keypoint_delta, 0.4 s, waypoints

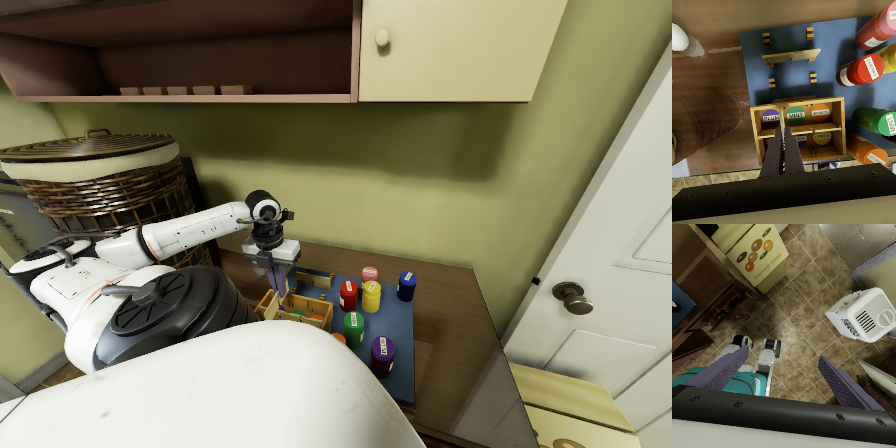R 303 190 -191, 0 100 0, 42 0 -91, 128. L -152 457 448, 1 100 5, 97 0 -24, 3. Base. Head 65 29. Camera 582, 0 48 88, 100 0 0

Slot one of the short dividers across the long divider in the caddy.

R500500500 L499508498496501500505501499 E499500
